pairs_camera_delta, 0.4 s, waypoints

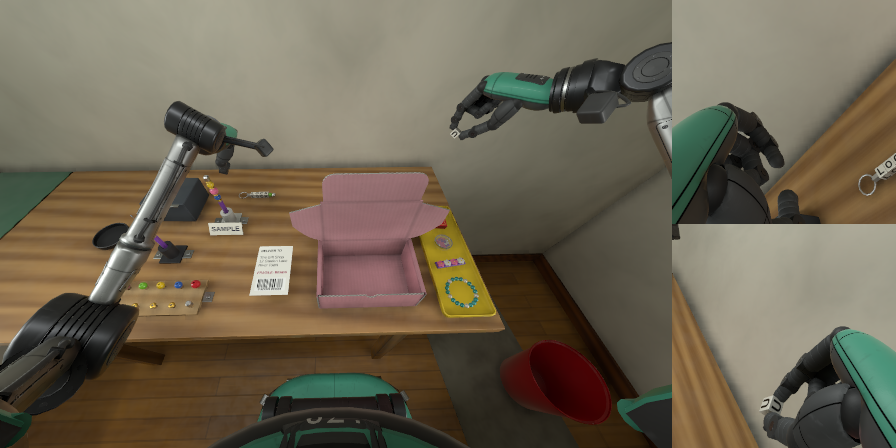R 250 -191 448, -31 32 90, -65 -76 5, 3, tips 15 34 124, 16 59 125, 7 45 64, -10 42 57, -22 41 52. L -272 -155 562, -35 43 83, 1 89 -46, 11, tips 17 -29 106, 18 -65 107, 6 -44 74, -10 -41 66, -21 -39 60. Base. Head -1 43. Camera 1273, 0 -61 -79

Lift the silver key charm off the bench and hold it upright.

R: position x=+0 y=+0 z=+0 grip=-3 thumb thumb_x=+1 thumb_y=+7 thumb_z=-2 index index_x=+1 index_y=-6 index_z=-2 middle middle_x=+0 middle_y=+0 middle_z=+0 ring ring_x=+0 ring_y=-1 ring_z=+0 little little_x=+1 little_y=-1 little_z=+1 | L: position x=-14 y=+25 z=+104 rotation rx=-11.0 ry=-4.3 rz=+2.0 grip=+1 thumb thumb_x=+0 thumb_y=+1 thumb_z=+0 index index_x=+0 index_y=+0 index_z=+0 middle middle_x=+0 middle_y=+0 middle_z=+0 ring ring_x=+0 ring_y=+0 ring_z=+0 little little_x=+0 little_y=+0 little_z=+0 | base forward=+0 left=+0 turn_left=+0.0
